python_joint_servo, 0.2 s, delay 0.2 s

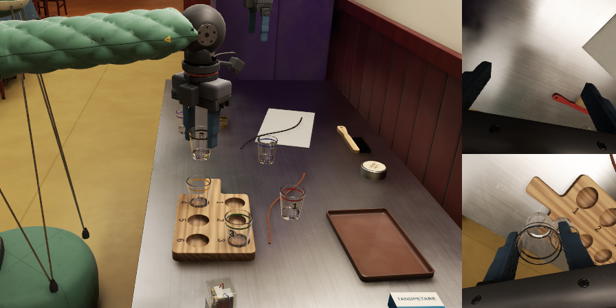R joints -22 61 22 104 63 -93 -35, 520 -740 131, 1 0 -100, 61 -80 0, 47. L joints 67 8 -74 79 -115 97 -114, 816 -165 208, 0 0 -100, 0 -100 0, 110. Torso joints 872. Camera 337 -1609 516, 25 87 -43, 97 -26 3
right.servo_j([-0.379, 1.067, 0.381, 1.821, 1.107, -1.629, -0.607])
right.gripper.move(0.047)
left.servo_j([1.174, 0.137, -1.283, 1.373, -2.009, 1.697, -1.992])
left.gripper.move(0.110)
torso.move(0.872)

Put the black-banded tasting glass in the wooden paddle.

right.servo_j([-0.443, 1.077, 0.496, 1.675, 1.124, -1.605, -0.784])
right.gripper.move(0.037)
left.servo_j([1.175, 0.138, -1.283, 1.374, -2.008, 1.698, -1.993])
